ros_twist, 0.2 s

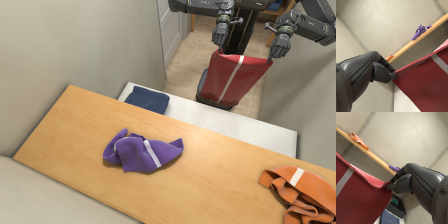R 580 -71 425, 61 9 -79, 79 0 62, 0, tips 13 37 104, 13 49 106, 5 38 53, -8 36 47, -18 35 42. L 580 150 425, 61 -9 -78, -79 0 -62, 0, tips 12 -33 105, 14 -42 105, 5 -38 53, -8 -36 47, -18 -35 42. Base. Camera 1236 -38 1009, -41 -22 -89, -36 93 -6

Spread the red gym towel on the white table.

right_twist: {linear: {x: 0.000, y: 0.000, z: 0.000}, angular: {x: 0.00, y: 0.00, z: 0.00}}
right_gripper: {position: 0.000}
right_thumb: {thumb_x: 0.000, thumb_y: 0.000, thumb_z: 0.000}
right_index: {index_x: -0.001, index_y: 0.001, index_z: -0.005}
right_middle: {middle_x: 0.000, middle_y: 0.000, middle_z: 0.000}
right_ring: {ring_x: 0.000, ring_y: 0.000, ring_z: 0.000}
right_little: {little_x: 0.000, little_y: 0.000, little_z: 0.000}
left_twist: {linear: {x: 0.001, y: 0.000, z: -0.003}, angular: {x: 0.00, y: 0.00, z: 0.00}}
left_gripper: {position: 0.000}
left_thumb: {thumb_x: 0.000, thumb_y: 0.000, thumb_z: 0.000}
left_index: {index_x: 0.000, index_y: 0.000, index_z: 0.000}
left_middle: {middle_x: 0.000, middle_y: 0.000, middle_z: 0.000}
left_ring: {ring_x: 0.000, ring_y: 0.000, ring_z: 0.000}
left_little: {little_x: 0.000, little_y: 0.000, little_z: 0.000}
cmd_vel: {linear: {x: 0.000, y: 0.000}, angular: {z: 0.00}}
